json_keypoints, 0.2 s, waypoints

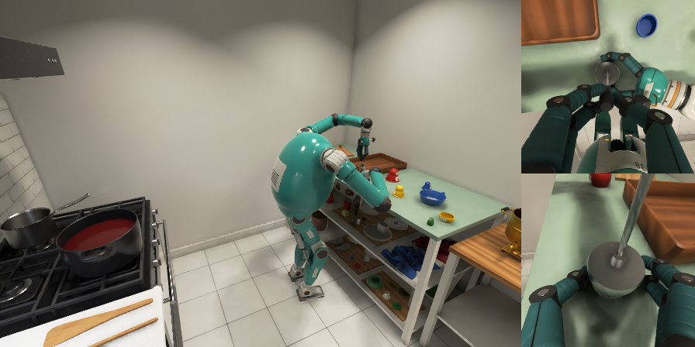R 411 67 23, 9 84 -53, 99 -2 13, 54, tips 0 -28 145, 12 48 147, -12 39 147. L 421 66 178, 0 0 -100, -2 -100 0, 3, tips 0 12 144, 12 -11 146, -12 -5 145. Base. Camera -602 -1354 795, 19 89 -40, 97 -22 -4
{"right": {"points": [400.6, -34.1, 86.6, 374.4, 68.1, 18.4, 448.1, 66.3, 27.9], "thumb": [0.0, -28.1, 145.1], "index": [11.5, 47.8, 146.6], "middle": [-11.5, 38.9, 146.8]}, "left": {"points": [421.3, 65.3, 297.8, 420.8, 54.5, 177.7, 421.4, 77.1, 177.8], "thumb": [0.0, 11.7, 144.2], "index": [11.5, -11.1, 146.3], "middle": [-11.5, -4.9, 144.9]}, "base": [0.0, 0.0, 0.000]}

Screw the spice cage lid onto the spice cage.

{"right": {"points": [400.3, -34.1, 86.8, 381.6, 67.9, 19.5, 440.4, 66.5, 27.1], "thumb": [0.0, -9.3, 139.1], "index": [11.5, 47.5, 146.6], "middle": [-11.5, 12.2, 141.0]}, "left": {"points": [419.6, 65.6, 298.8, 414.9, 57.3, 178.8, 424.5, 74.9, 178.8], "thumb": [0.0, -12.1, 130.5], "index": [11.5, 10.5, 135.8], "middle": [-11.5, 8.9, 138.0]}}
